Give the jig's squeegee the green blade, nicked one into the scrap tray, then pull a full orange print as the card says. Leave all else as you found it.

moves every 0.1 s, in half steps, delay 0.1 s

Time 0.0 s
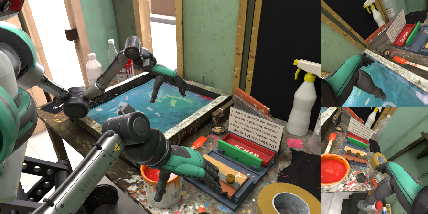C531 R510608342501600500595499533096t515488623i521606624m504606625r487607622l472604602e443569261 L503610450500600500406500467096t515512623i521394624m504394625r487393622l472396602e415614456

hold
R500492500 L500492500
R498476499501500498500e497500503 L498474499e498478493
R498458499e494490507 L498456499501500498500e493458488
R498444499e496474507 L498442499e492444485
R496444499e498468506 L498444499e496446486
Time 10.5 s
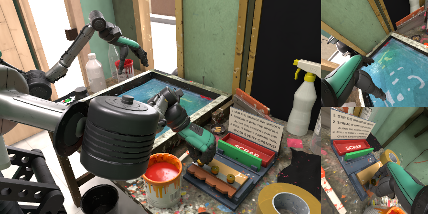C531 R526631387500600500598500480007t516532624i515563625m506544568r490540560l479540554e487552317 L470592481500600500420500441096t515512623i521394624m504394625r487393622l472396602e383594455

R502500499502386501500
R500498500502388501500t500516495i502487496m500500497l500501498
R500498500502406499500e486474464
R502500501504426499500m500501498r499501499
R502500501502436501500
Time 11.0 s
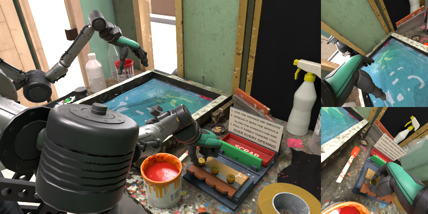C531 R525631387500600499574501567007t515532624i515563625m507544563r490541557l478541551e482545300 L470592481500600500420500441096t515512623i521394624m504394625r487393622l472396602e383594455

R502500501502440501500
R502500501502444501500r500502499l500501500
R502498501502446501500
R501498502502446501500
R501498502502444501500e504526514
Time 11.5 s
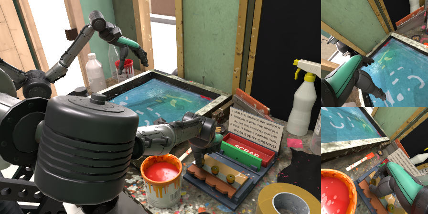C531 R525631387500600500532500595007t515532624i515563625m507545563r490543556l478542551e482542300 L470592481499600500420500441096t515512623i521394624m504394625r487393622l472396602e383594455

R501498504502430501500e504544522
R501498504502416499500e508552538
R501496504502404499500
R501496504502394501500
R501498504502388501500
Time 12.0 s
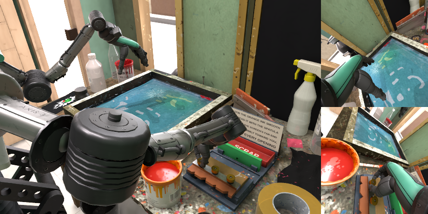C531 R526631387501600500462501592007t516531624i515562625m507545563r490543556l478542551e484552308 L470592480500600500420500441096t515512623i521394624m504394625r487393622l472396602e383594455

R498498506502386501500
R498496506500410500500
R498496506499452502500
hold
hold
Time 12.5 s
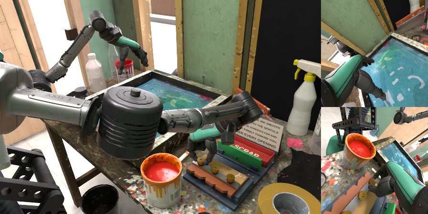C531 R526631387500600501411500545007t517531624i515562625m507545563r490543556l478542551e487556332 L470592481499600500420500441096t515512623i521394624m504394625r487393622l472396602e383594455

hold
R499498502498498499500t498508498i501493498
R498496501498502499500t500499500i500499500
R498496501498542499500i500501500e501490448
R500498500498586501500t500499500i500502500
R499500496499610502500t499499500i500503500
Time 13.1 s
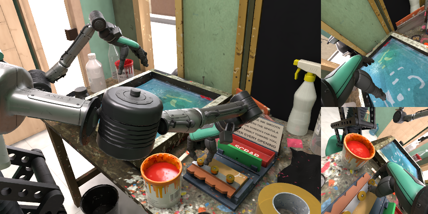C531 R526631387501600500416501554010t518529624i515563625m507545563r490543556l478542551e488556329 L470592481499600500420499441096t515512623i521394624m504394625r487393622l472396602e383594455

R499500498499614502500t500498500i500503500e475478386
R497498497499608502500t500497500i500503500
R498500499499600502500t500496500i500502500m500499502r500499502l500499501
R498502499500588500500t499497500m500499506r500497503l501498503
R500500500500572500500i500501500m500498507r500497505l501497504
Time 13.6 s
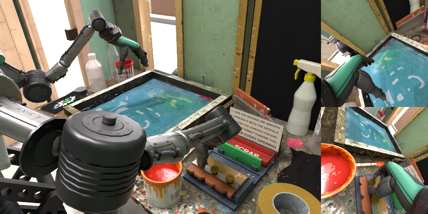C531 R526631387500600499495501600015t517526624i515568625m507544563r490543556l478542551e482550303 L470592481499600500420499441096t515512623i521394624m504394625r487393622l472396602e383594455

R500498500500562500500t499499500i500501500m500499507r500499506l501499505
R498500499500560500500t499499500i500501500m500500502
R500500500500560500500m500500502r500501503l500500503
R500500500500562500500m500500502r500500502
R502500499498564499500t499500500r500500502l500500502
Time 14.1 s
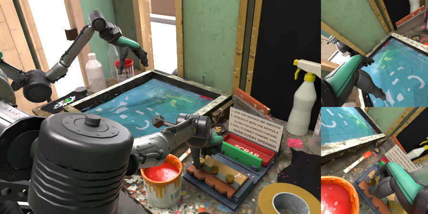C531 R525631387500600500551500586017t516524624i515569625m507543571r490541564l479539557e480547298 L470592481499600500420499441096t515512623i521394624m504394625r487393622l472396602e383594455

R502500499498568499500m500501502
R502498501500586500500
R501498502501604498500
R501498502499614498500e524530566
R499500502498616499500
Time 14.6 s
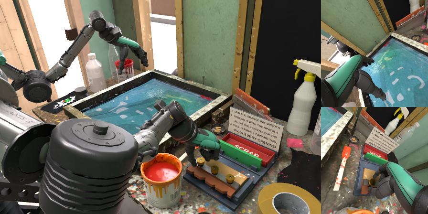C531 R526631387499600501595500532018t515524624i515569625m507543574r490541566l478539559e481552302 L470592481499600500420500441096t515512623i521394624m504394625r487393622l472396602e383594455

R500498500498616501500
R498500499497616503500e515534596
R498500501497616503500
R498500501496608501500
R496502501496568501500
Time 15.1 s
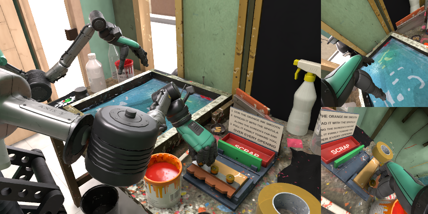C531 R526630387500600502575501434018t515524624i515569625m507543574r490541566l478539559e486560324 L470592481500600500420500441096t515512623i521394624m504394625r487393622l472396602e383594455

R498500501498526501500
hold
hold
Rt500503500i500499500
Rt500505500i500497500
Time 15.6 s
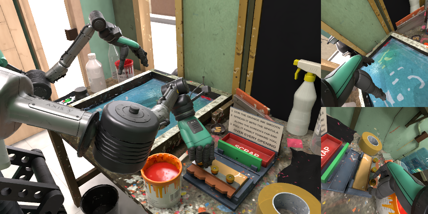C531 R526631387500600500552500415018t515524624i515569625m507543574r490541566l478539559e485563331 L470592481499600500420500441096t515512623i521394624m504394625r487393622l472396602e383594455

Rt500505500
Rt500505500i500497500
Ri500497500
Rt500499500i500497501
Ri500497501
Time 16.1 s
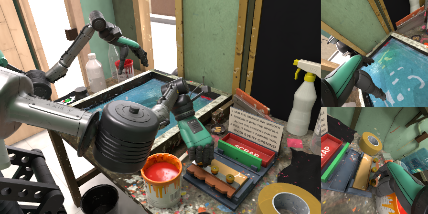C531 R526631387500600500552500415011t515529625i515566625m507543574r490541566l478539559e485563331 L470592481499600500420500441096t515512623i521394624m504394625r487393622l472396602e383594455

Rt500505499i500498499
Rt501512497i501492497m500500498r500500498l501500498
Rt502517495i502488495m500500497r500500497
R500498500500494500500i502488496m500500497l501500497
R501498498502456501500t501515496m500500497r500500497e504482464
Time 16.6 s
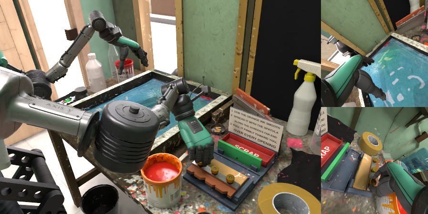C531 R526631387500600500553500415007t515531624i516563625m507543571r490541563l479539558e485563331 L470592481499600500420499441096t515512623i521394624m504394625r487393622l472396602e383594455

R501498498502414499500t500509498i500493498m500500497r500500497l501500498
R501498496502390499500t500508498i500494498m500500497l500500498
R501498496501386498500t500510497i501492498m500500497r500500497l500500498
R501500496501386498500t500512497i502491498m500500497l500500498e485462410
R502500499502386501500t499514496i502490497m500500497r500501497l500501498
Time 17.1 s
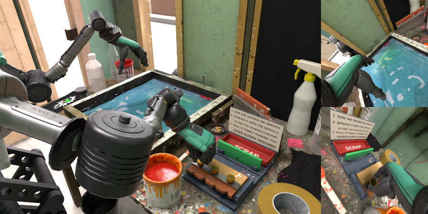C531 R526631387500600500598500480007t517531624i515563625m507544567r490541559l479539554e485557315 L470592481500600500420500441096t515512623i521394624m504394625r487393622l472396602e383594455

R502498499502384501500t499516495i502488496m500500497l500501498
R502500499502388499500t499517495i502487496m500501498
R502500499502404499500t499517494r500501499l500501499e487468465
R502498499502422501500m500501499l500501499
R502498499502432501500r499501499
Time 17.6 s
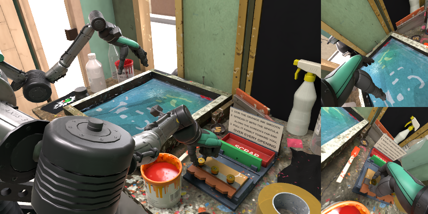C531 R525631387500600499574501568007t517532624i516562625m507545563r490542557l478541552e480548299 L470592480500600500420500441096t515512623i521394624m504394625r487393622l472396602e383594455

R502500501504436501500
R504498501504440501500
R504498501502442499500
R504498501502440499500
R501498502502432501500
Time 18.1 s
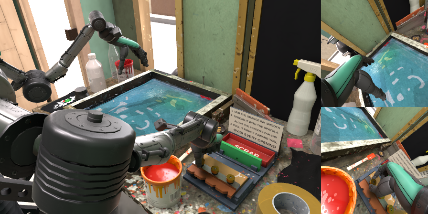C531 R525631387500600499527501596007t517532624i516563625m507545563r490542556l478541551e481546299 L470592481499600500420500441096t515512623i521394624m504394625r487393622l472396602e383594455

R501498502502420501500
R501496502502410501500
R501496502504398501500
R501496504504390501500
R501496504502386499500
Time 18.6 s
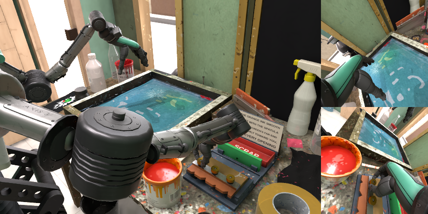C531 R526631386500600500451500587007t516532624i516563625m507545563r490542556l478541551e484553311 L470592481499600500420500441096t515512623i521394624m504394625r487393622l472396602e383594455

R501496504502396499500
R498496506500434500500
Rt498515495i502485495r500501499
R499496504
hold
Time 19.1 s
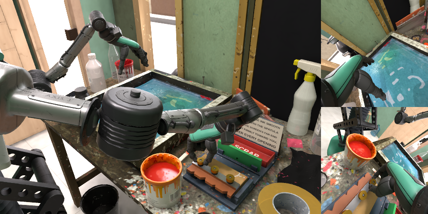C531 R526631386501600500411500545007t517532624i516563625m507545563r490543556l478541551e487557332 L470592481499600500420500441096t515512623i521394624m504394625r487393622l472396602e383594455

Rt498511497i501490497
R499496502499496502500t500503499i500497499
R499496502500504500500t500499500i500501500
R499496502500546500500t500499500i500501500
R500498500500590500500t500499500i500502500e491488395
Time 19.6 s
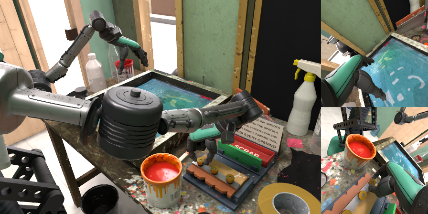C531 R526631387501600500412501548010t517530624i516564625m507545563r490543556l478541551e487557332 L470592481499600500420499441096t515512623i521394624m504394625r487393622l472396602e383594455

R499498498499612502500t500498500i500502500
R499500498499614502500t501497500i501504500
R498498499499606502500t500496500i500503500m500500501r500499501l500500501
R498500499500598500500m500499505r500500503l500500503e479466431
R500500500500586500500t499498500m500499506r500499504l500499503
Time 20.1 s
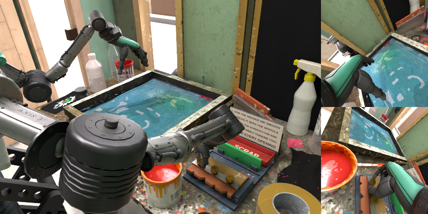C531 R526631386500600499488501599016t516526624i516569625m507545563r490542556l478541551e483553306 L470592481499600500420500441096t515512623i521394624m504394625r487393622l472396602e383594455

R500500500502574501500t499498500i499501500m499500506r500498507l501498505
R498500499500564500500m499500506r500499504l501499503
R498500499500560500500m500500502r500501503l500500503
R500500500500562500500m500500502r500500502l500500502
R502500501500566500500m500500502r500500502
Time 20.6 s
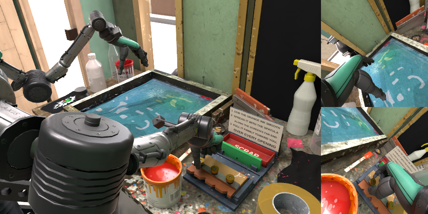C531 R525631387500600500548500588018t516524624i515570625m506544571r490542563l478540557e480547298 L470592481499600500420499441096t515512623i521394624m504394625r487393622l472396602e383594455

R502500499498568499500l501500501
R502500501498574499500m500500502r500499501l501500501
R502498501500592500500
R502498501501608498500r500499501
R502500501499614498500l500499501
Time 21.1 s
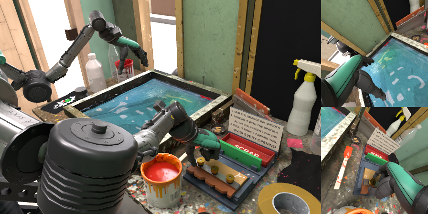C531 R526631387499600501593501536018t516524624i515570625m506543574r490540565l479540559e480550300 L470592481499600500420500441096t515512623i521394624m504394625r487393622l472396602e383594455

R499500502498616499500
R498500501498616501500
R498500501497616503500e514536600
R498500501497616503500
R498498501496598501500
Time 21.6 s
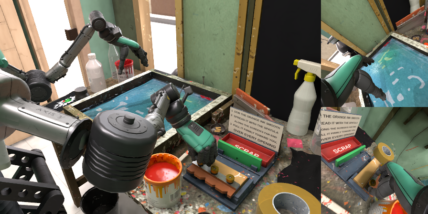C531 R526630387500600501578501438018t516524624i515570625m506544574r490540566l478539560e485560320 L470592481499600500420500441096t515512623i521394624m504394625r487393622l472396602e383594455

R496502501497556503500
hold
hold
hold
Rt500504500i500496500
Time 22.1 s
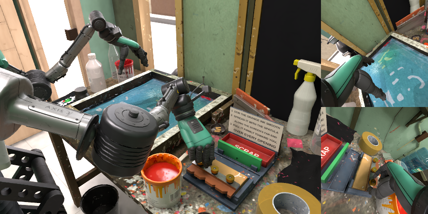C531 R526631387500600500552500415018t516524624i515570625m506544574r490540566l478539560e485564331 L470592481499600500420500441096t515512623i521394624m504394625r487393622l472396602e383594455

hold
Rt500504500i500496500
Rt499504500i500496500
Rt499504500i500496500
Rt500501500i500498500
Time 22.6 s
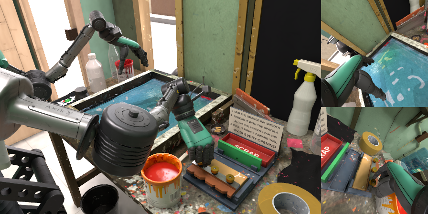C531 R526631387500600500552501415010t515529624i515565625m506544574r490540566l478539560e485564331 L470592481499600500420500441096t515512623i521394624m504394625r487393622l472396602e383594455

Rt501506498i501494498m500500499r500500499l500501499
Rt501512496i502488496m500500497r500500497l501500497
Rt501516495i502485495l501501497
Rm500500497r500500497
R500498500500484500500i502486495m500500497r500500497l501501498
R501498498501442498500m500500497l500500498e505480454
R501498498501404498500m500500497r500500497l500500498
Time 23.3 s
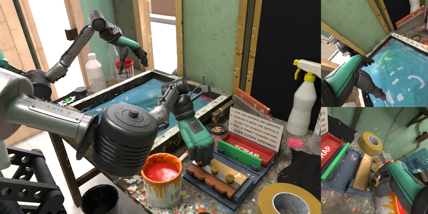C531 R526631387500600500555501417007t515531624i515562625m506544570r490540562l479540556e485564330 L470592481499600500420499441096t515512623i521394624m504394625r487393622l472396602e383594455

R501498496501388498500m500500497l500500498
R501498498502386501500m500500497r500501497l500501498
R501500498502386501500e482458411
R501500498502386499500t501516495i502486496m500500497r500501498l500501498
R501498498502386499500
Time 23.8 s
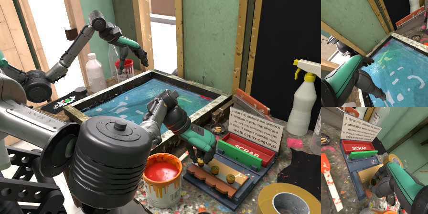C531 R526631387499600500600501497007t515531624i515562624m507544565r490541558l478541553e483556309 L470592481500600500420500441096t515512623i521394624m504394625r487393622l472396602e383594455

R501500498502392501500
R501500498502410501500t501515495m500501499r500501499l500501499e490472470
R501500498502426499500
R501500498502434501500
R501498498502438501500i503485495r499502499
